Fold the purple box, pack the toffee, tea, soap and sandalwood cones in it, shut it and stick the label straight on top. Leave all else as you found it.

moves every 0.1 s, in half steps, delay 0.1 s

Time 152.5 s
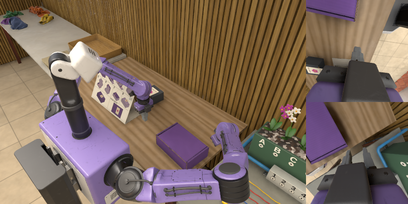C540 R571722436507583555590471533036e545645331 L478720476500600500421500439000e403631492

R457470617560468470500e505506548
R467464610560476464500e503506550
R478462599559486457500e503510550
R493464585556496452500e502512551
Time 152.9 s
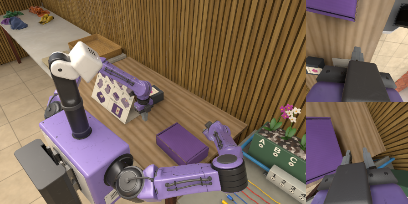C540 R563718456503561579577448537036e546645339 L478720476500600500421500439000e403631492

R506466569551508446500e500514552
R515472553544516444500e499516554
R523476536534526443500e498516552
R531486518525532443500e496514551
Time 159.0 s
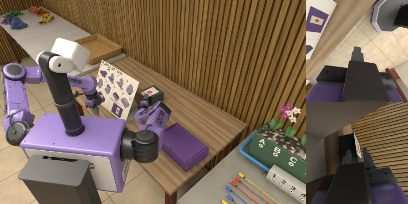C540 R478742558512504599505400504036e498683448 L406720491500600500471500404000e336631460

hold
R499500501
hold
R500500500500498500464
hold
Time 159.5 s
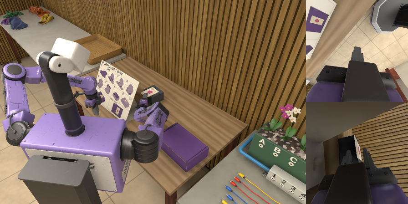C540 R477742560512505599505400504036e496684448 L406720491500600500471500404000e336631460

hold
hold
R504494501
R511480503
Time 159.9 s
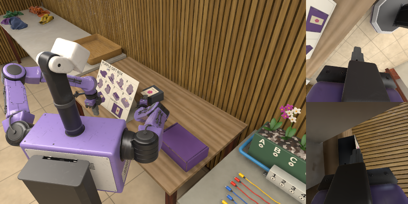C540 R477742560511504599505400504000e496684448 L406720491500600500471500404000e336631460

R521462505
R532444505e542454501
R542434498e555444497
R541428485e567436491
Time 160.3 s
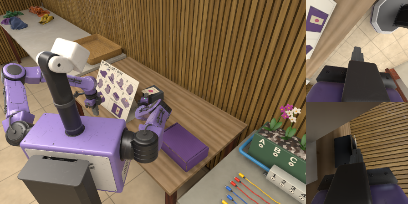C540 R480736561511505599505400504000e502677448 L406720491500600500471500404000e336631460

R542424463
R541424433500498500500
R533430404500492500500
R516442384501480501500e602422444
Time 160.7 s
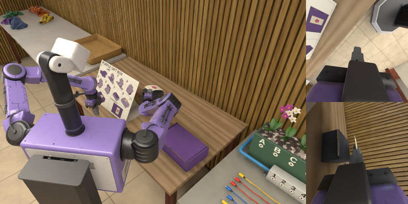C540 R486726556511505599505400504000e512668446 L406720491500600500471500404000e336631460

R498456374501470501500e596434435
R486468375501464501500e589452431
R480476386501466501500e573464435
R479484406501470501500e556476446
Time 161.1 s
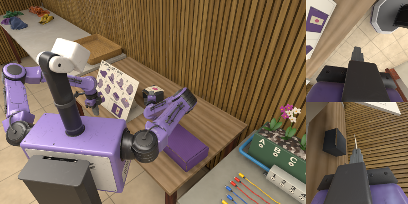C540 R488718537498505600505400505000e527656437 L407720491500600500471500404000e336631460

R483490433501478501500e538486461
Re522492476
hold
R497500494
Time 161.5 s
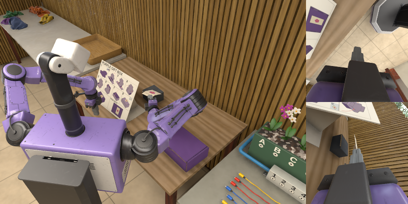C540 R485716524485505599505400505000e535652430 L406720491500600500471500404000e336631460

hold
hold
hold
B500500495
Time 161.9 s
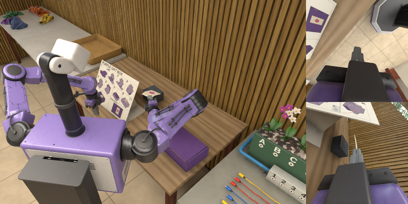C540 R485716524484504599505400505000e535652429 L406720491500600500471500404000e336631460

B500500485
B500500472
R504500499 B500500461
R506500497 L504500499 B500500452
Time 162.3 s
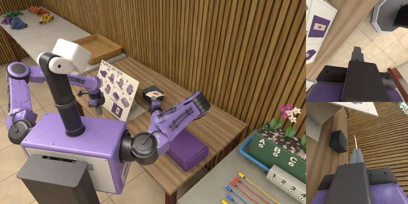C540 R493716520489504599505400505000e537652424 L413720492500600500466500406000e339631464

B500500444
B500500436
R501500499 B500500430
L501498499 B500500425
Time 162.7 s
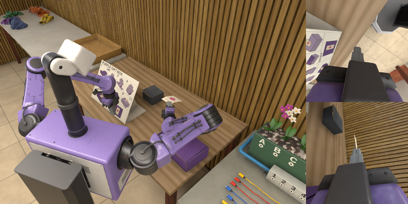C540 R518716505507504600506400504000e544652404 L434720491500600500450500413000e355631475

R503500497 B500500421
L501498499 B500500419
B500500420
B500500422
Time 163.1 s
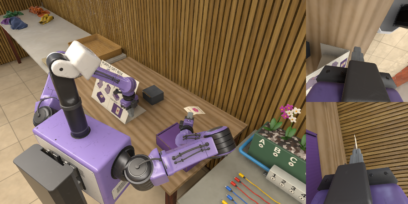C540 R549716474533504594507400502000e548652367 L465720483500600500429500430000e388631489

L500500500 B500500425
B500500429
B500500436
B500500444
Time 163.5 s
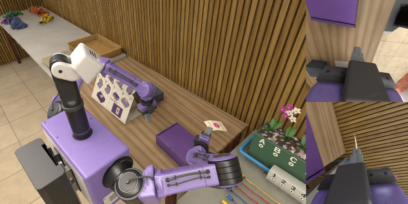C540 R566716447550504587507400501000e545652345 L485720472500600500417500444000e408631493

R499498501 B500500452
R499498504 L497500503 B500500462
B500500473
L497500503 B500500484
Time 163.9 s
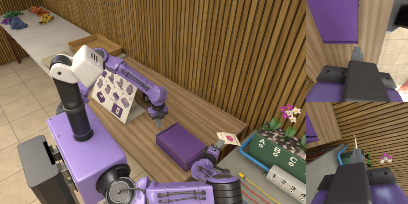C540 R575716427561504579507400500000e540652327 L497720462500600500410500456000e426631493

R499500504 L497500503
hold
hold
hold
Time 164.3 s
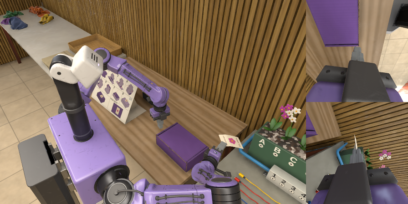C540 R576716425562504578507400500000e538652324 L499720461500600500409500458000e429631493

hold
R465502506500488500500 L533494494500496500500
R426506515499474501500 L567488489500490500500
R385508525499458504500 L611482482500484500500
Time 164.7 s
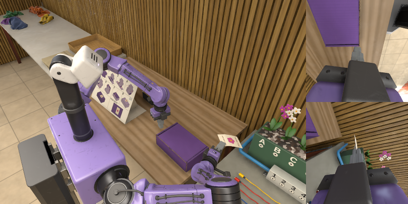C540 R573716425560505580507400500000e539652324 L501720461500600500410500457000e429631493

R361512528499448504500e499498490 L638478479500478500500
R344514531499440504500e500502494 L650476475500476500500
R335516531499438504500e501504504 L652476473500476500500
R335522533499442504500e504508518 L631478477499480499500
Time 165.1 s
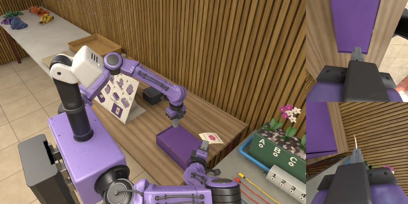C540 R551718430536506593509400503000e538652323 L522716458499600500416499446000e445633483

R345530535499448504500 L602484482500484497500
R376540536497462503500 L564488489
R412544532499476501500
R450534523
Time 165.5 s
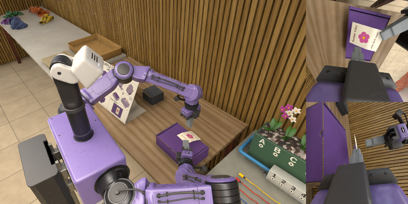C540 R529723436511508599510401507000e539654328 L538714455499600500420499440000e458638472

R474520514
hold
hold
hold
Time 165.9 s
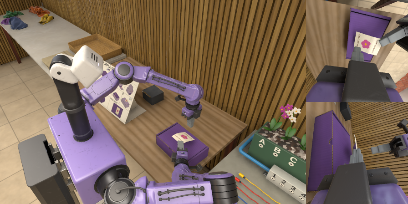C540 R524726438507508599509401507000e539657332 L539714455500600500421500439000e459639471

R500500500 L500500500
R500508500499500501500 L500514500
R501522501497502503500 L500540500
R501536501496502504500 L499572499e511538506
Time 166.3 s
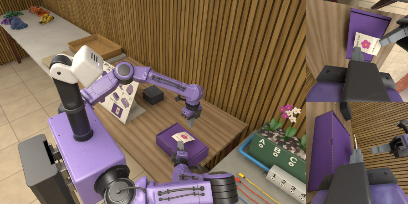C540 R524727438507508599510401508000e539658333 L539716455500600500421500439000e459640471

R503544503494502508500 L500602500
R501544501491502511500 L499612499
R500540500490500513500 L500604500
R499532499491500511500 L499578499
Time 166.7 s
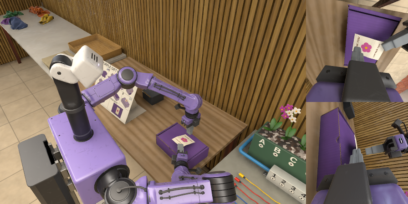C540 R524734438508513599515402511000e539661336 L539732455500600500421500439000e462648471

R499526499494500508500 L499546499
R500518500494500506500 L499526499
L500524500
R500504500499500501500 L500528500
